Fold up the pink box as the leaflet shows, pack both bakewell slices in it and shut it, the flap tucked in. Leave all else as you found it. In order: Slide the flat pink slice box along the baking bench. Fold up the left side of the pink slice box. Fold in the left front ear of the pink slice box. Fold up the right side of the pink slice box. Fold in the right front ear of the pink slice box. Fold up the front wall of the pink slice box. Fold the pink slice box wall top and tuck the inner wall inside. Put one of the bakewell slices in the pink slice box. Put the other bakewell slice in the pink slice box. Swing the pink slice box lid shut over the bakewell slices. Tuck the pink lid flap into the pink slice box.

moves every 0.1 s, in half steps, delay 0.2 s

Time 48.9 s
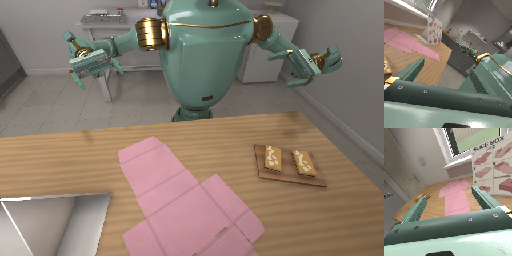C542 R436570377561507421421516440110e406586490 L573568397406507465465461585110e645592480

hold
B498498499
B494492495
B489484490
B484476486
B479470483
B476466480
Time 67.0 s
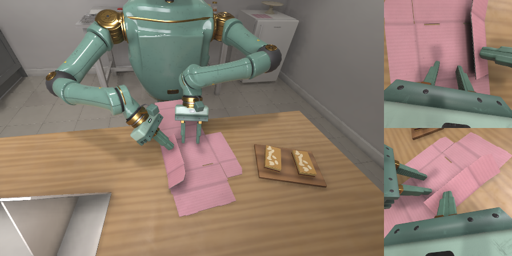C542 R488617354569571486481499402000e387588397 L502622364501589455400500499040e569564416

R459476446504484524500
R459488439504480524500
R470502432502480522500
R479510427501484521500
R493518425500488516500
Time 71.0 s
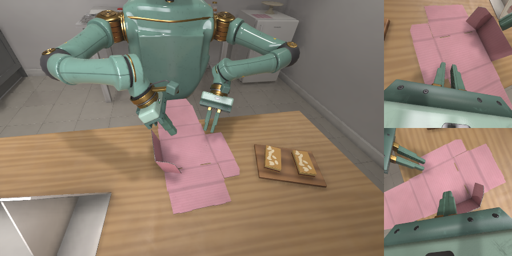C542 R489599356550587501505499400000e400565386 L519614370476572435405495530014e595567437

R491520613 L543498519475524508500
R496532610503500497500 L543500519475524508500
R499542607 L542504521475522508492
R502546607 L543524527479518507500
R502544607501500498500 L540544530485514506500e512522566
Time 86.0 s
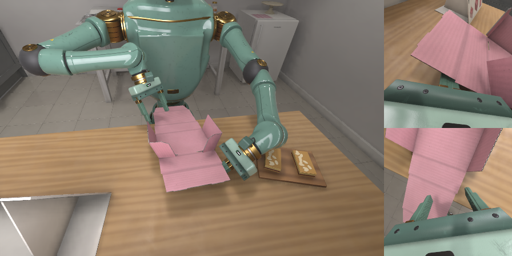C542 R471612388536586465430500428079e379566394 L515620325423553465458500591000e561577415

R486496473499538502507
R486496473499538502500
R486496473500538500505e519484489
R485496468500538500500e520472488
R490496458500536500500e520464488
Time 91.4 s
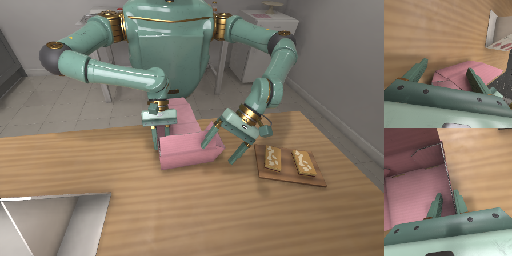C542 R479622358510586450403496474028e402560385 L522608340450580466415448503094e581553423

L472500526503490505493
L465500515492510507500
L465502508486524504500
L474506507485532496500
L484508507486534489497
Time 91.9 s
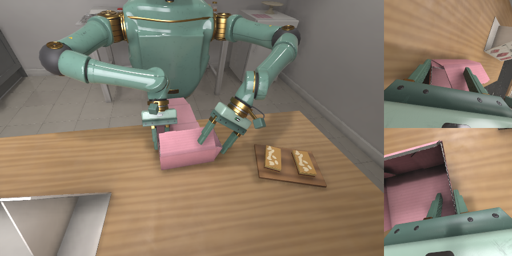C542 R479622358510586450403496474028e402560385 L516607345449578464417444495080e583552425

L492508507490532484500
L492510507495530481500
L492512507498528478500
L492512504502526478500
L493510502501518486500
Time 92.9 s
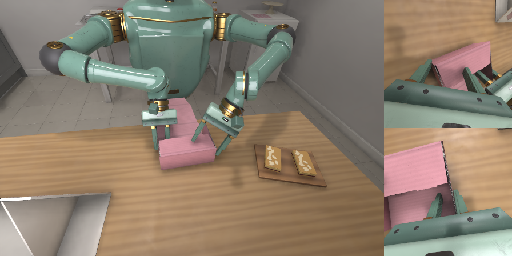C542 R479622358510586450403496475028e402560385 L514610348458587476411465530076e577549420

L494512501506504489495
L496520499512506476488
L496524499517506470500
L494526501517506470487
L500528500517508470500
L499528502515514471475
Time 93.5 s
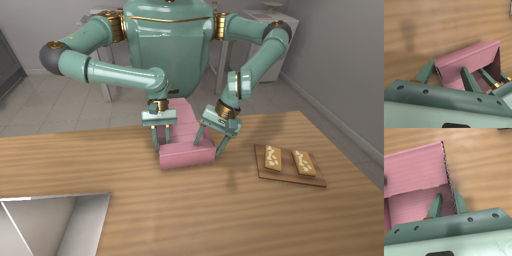C542 R478622358510586450403496475028e402560385 L516613347474595483407480529056e566544415

L506524499513520477500
L502522501511526486500
L504522495508530493500
L502520488502534501506
L500516484496536505500
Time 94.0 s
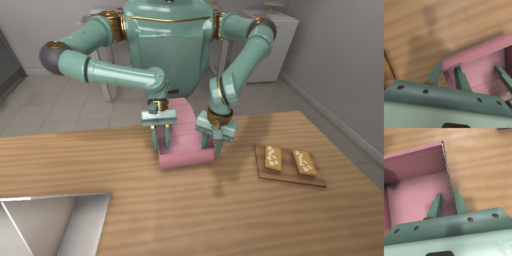C542 R478622358510586450403496475028e402560385 L519615347496600495410498543031e554544411

L498508486495536506500
L497504488494534508500
L492502488494534511500
L486502489493534512500
L480502489490532512497
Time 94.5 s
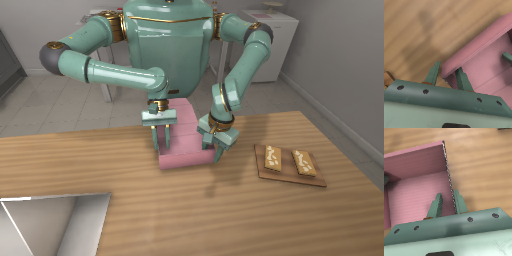C542 R479622358510586450403496475028e402560385 L518618344490599495428496570038e554547411

L476500491489530514497
L471500492487530516500
L469500491489530517500
L468500492489530517495
L468500492489528517500
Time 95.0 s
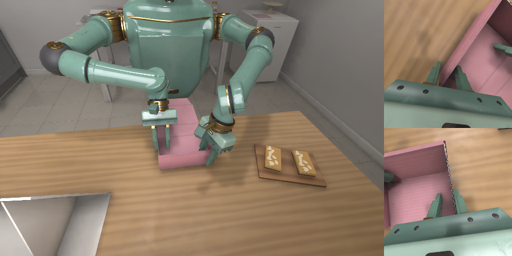C542 R479622358510586450403496475028e402560385 L512618342476597491452496588035e556551411

L467500494488526518497
L463498491488520521500
L459500490490512525496
L456500491490506528500
L459500490492502527500
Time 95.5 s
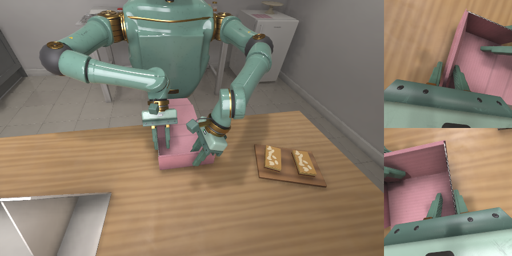C542 R479622357510586450403496475028e402560385 L503617340458590489474499597024e557557411

L475500493496500517500
L490500497499498507476
hold
L498506496
hold
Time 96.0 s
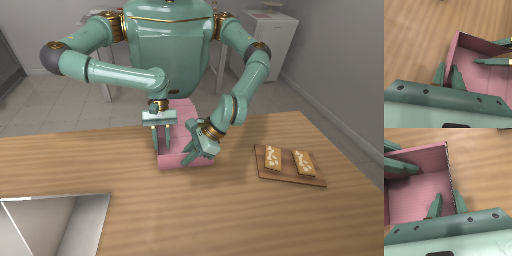C542 R479622358510586450403496475028e402560385 L497617339444582487476499597009e557561411

hold
L491508498497496507497
L491510498495496516500
L494514498494496521500
L494518498497496520507
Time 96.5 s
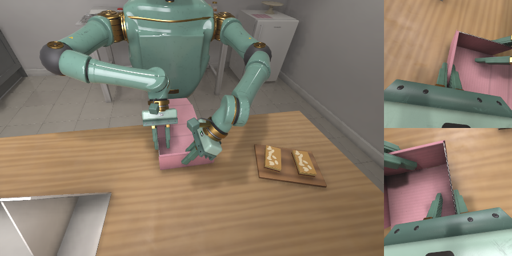C542 R479622358510586450403496475028e403560385 L497617339441580486477500597006e559563412

L496520499497494516500
hold
L498518499498496509500
hold
hold
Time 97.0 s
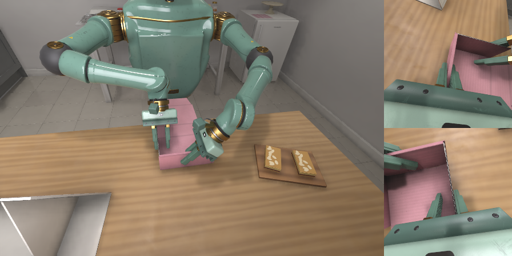C542 R479622358510586450403496475028e402560385 L496617339435574485478500597007e561565413

hold
hold
L498518499
hold
hold
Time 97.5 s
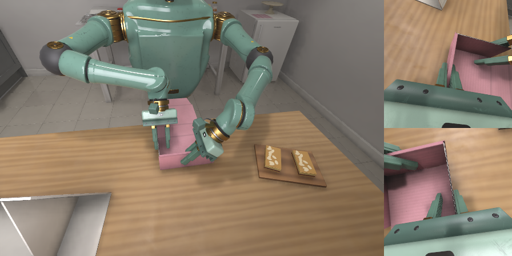C542 R479622358510586450403496475028e403560385 L496617339435574484478501597007e561565413

hold
hold
hold
hold
hold
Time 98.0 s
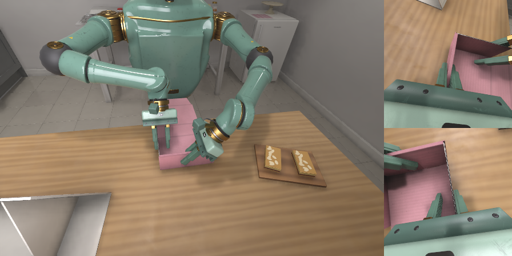C542 R479622358510586450403496475028e403560385 L497617339435575484478501597007e561565413

R498510509 L497514507499496507490
R496508515e503488500 L496510515501498506500
R495506519e506482499 L495506519500500503500
R497504520e504484498 L494502521500500503520
R497504513 L494500513500500503500e513496506
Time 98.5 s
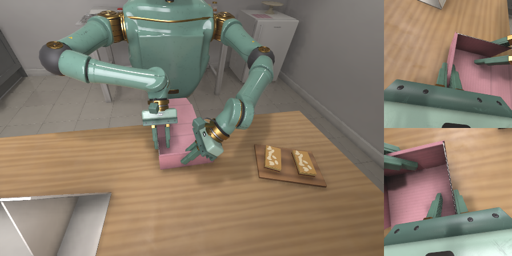C542 R479622358510586450403496475028e402559385 L497617340436575484477501597006e562565413

L497504507
hold
R497502503502500501512 L499502502500500500504
R490490502 L497500497504502488500
R485472503500500500516 L495494493506504479508
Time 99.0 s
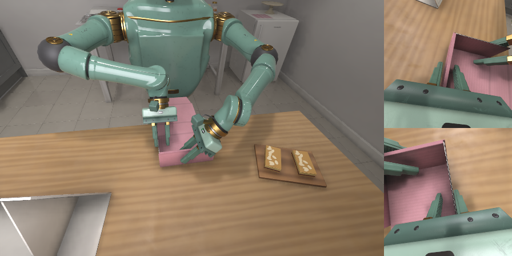C542 R478622361509586450403496475028e403557385 L496617342436575485478501597030e565564414

R485442519500502497500 L501470496504502488500
R489418540502502494500 L510450503500500503506
R488414544503496490500 L521440506497498510500
R478428537507488485503 L522442508497498513505
R468454523509480482500 L531452507498492512500
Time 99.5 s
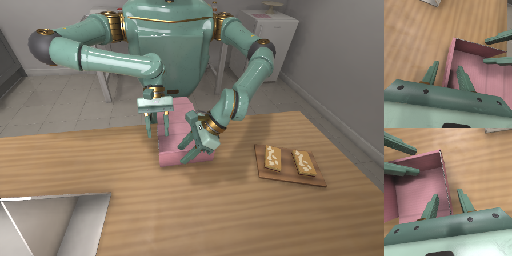C542 R475609366512586451403499475046e396549387 L497610342440579487479500598044e564557413

R467474512511472480500 L541464507499486507500
R469486506511470480500 L549478506499482504500
R469490503511470480500 L552490506500480500503
R468492505509468479500 L552496506501480498500
R466492504509468479497 L552496506501478498500
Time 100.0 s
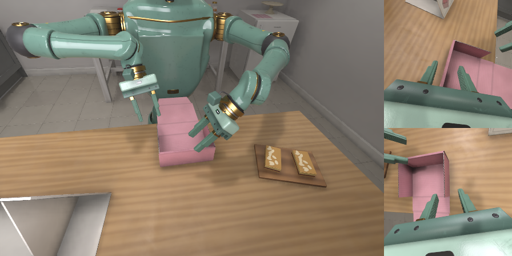C542 R467600370535586463412517456049e374553397 L507600343437575479468500595052e576554420

R466492504509470479500 L552498506500478500500
R468492505509470479500 L552498506500480500500
R467492509512470479500 L552498506503480500500
R469492513512472479500 L552498506501480498503
R472494522513474477500 L552498506501478498500
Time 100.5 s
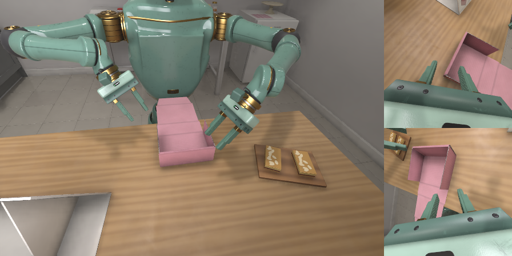C542 R459597371558580484432537436046e359558410 L521599344443575467450500587052e587552427

R478500534519478477500 L553498507501478498500
R487506551524488476500 L552498506501480498500e524486527
R496514566528496478500 L553496504501480498500
R501518575531502481500 L552496506501478498500
R506520579532504482500 L553498507501478498503
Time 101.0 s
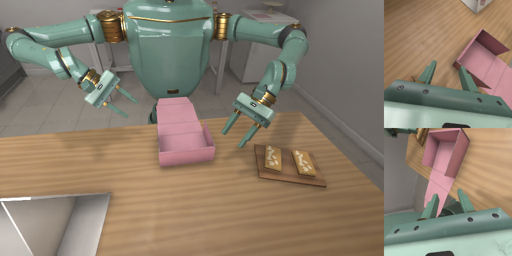C542 R453597380575566507453560435046e352562419 L535599345451576458434499575055e594549435

R507522580534504483500 L553498507501480498500
R507522577532504482500 L553498507500480500500
R507522575533506481500 L552498506500478500500
R508524570532508479497 L552496506501478498500
R508530557528512478500 L552496506501478498500
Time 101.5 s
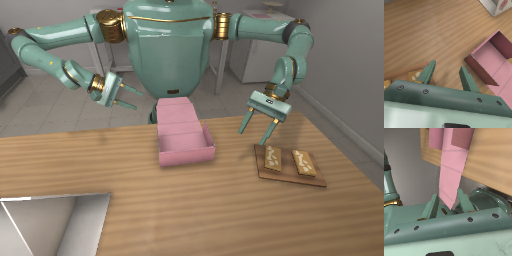C542 R455603401585548521463583458046e347564428 L549598347460576449421499561058e599548442

R509536543523514478500 L553498507501478498503
R512540530520516475500 L553498507501480498500
R512544520517520473500 L553500507501480498500
R512546514516522474500 L552508506501480498500e511494522
R513546513516522474497e509544502 L546520506501480498500
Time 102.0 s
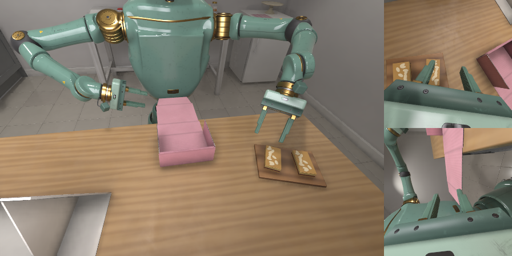C542 R457612412595524518479596483043e346570433 L563598349472577443410500544061e603547449

R512544510514522476500 L530536504
R509540508512520479500 L513546503500494500500
R505526507508514486500 L503534500
R502512504503508493500 L500514500
L499502502
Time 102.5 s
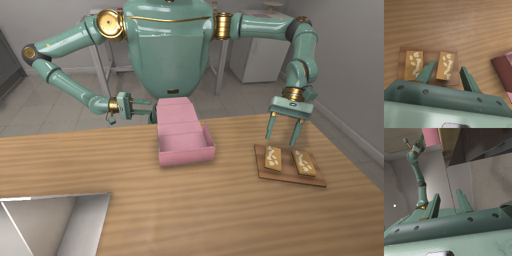C542 R460623415600502502498600499040e348582434 L572606350479578441406500533061e604549450

R500500500500500500500
hold
hold
hold
hold
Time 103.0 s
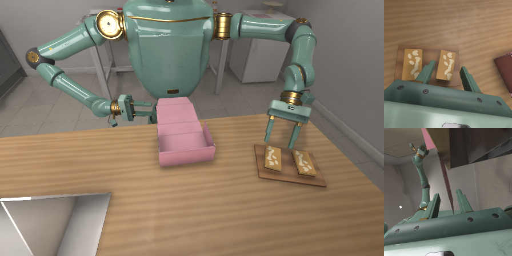C542 R460624415600500500500600500040e349583435 L571607350479578441406500533061e604549450

hold
L499498502
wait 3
L499530489500498500500
L498560478500496500500
L496564479
L497546488
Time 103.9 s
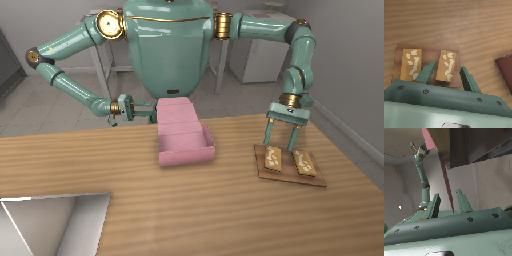C542 R460624415600500500500600500040e348583435 L571613347480578441405500532061e603552447

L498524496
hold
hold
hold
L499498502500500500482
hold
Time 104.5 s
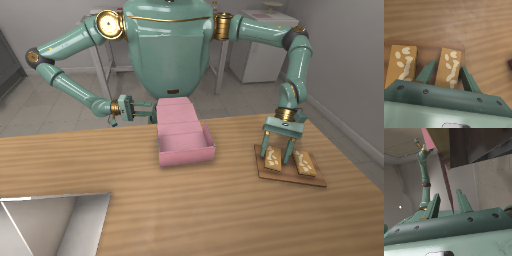C542 R460624415600500500500600500040e348583435 L571619346480578440405500532061e602555445

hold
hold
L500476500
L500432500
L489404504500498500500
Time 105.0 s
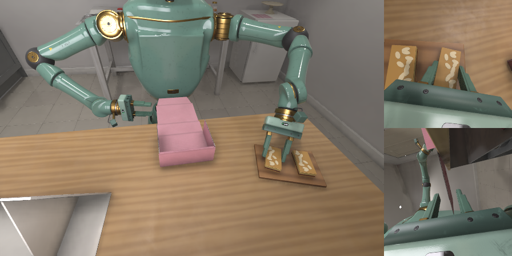C542 R460624415600500500500600500040e348583435 L571618346480578441405500532047e602554445

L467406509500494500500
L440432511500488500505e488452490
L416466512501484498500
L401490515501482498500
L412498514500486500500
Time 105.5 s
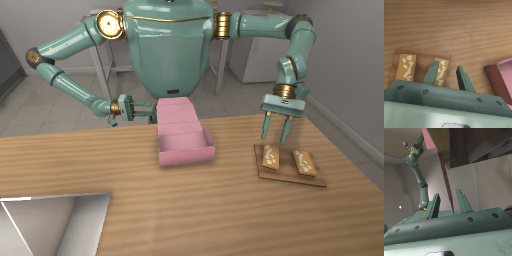C542 R460624415600500500500600500040e349583435 L559599347485578439403500524043e600543445

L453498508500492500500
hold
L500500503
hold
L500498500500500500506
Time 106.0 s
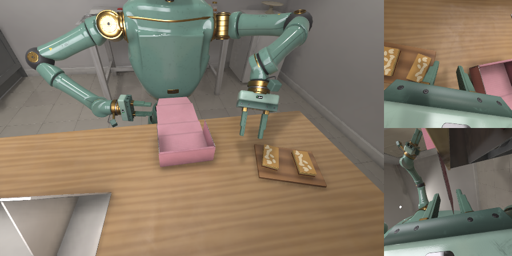C542 R460624415600500500500600500040e349583435 L548599349489578438402500517043e596541440

L520506501500504500500
L547520502500510500507
L569532504500512500500
L574534500499514502505
L572536499499514502500
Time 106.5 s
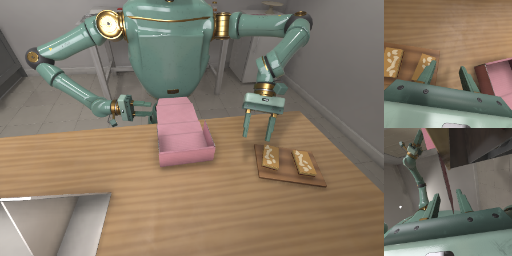C542 R460624415600500500500600500040e348583435 L556602349486578439403500523057e600544444

L568540498500514500500
L546544493500510500500
L518548487
L498544486
L496536489e489510481
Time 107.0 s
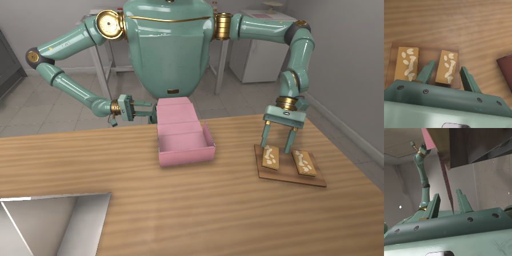C542 R460624415600500500500600500040e348583435 L570612348480578441405500532062e603551448

L499524494
L500510500
hold
hold
L499498502500500500481
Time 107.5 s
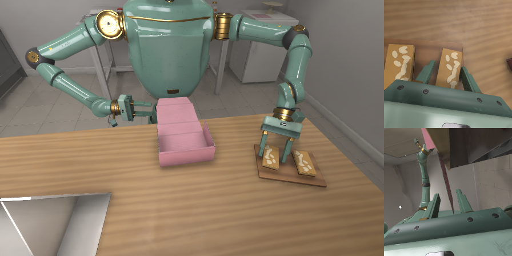C542 R460624415600500500500600500040e349583435 L569620346480578441405500532062e602554445

hold
hold
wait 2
L500488500
L502472501
L502448501
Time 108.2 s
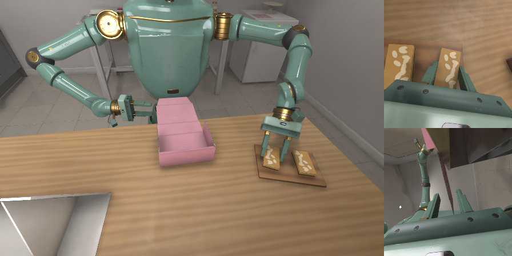C542 R460624415600500500500600500040e349583435 L569619346480578441405500532047e602553445

L499428502
L482422503500498500500
L457426506500492500500
L430448511500488500500
L412474514501484498500
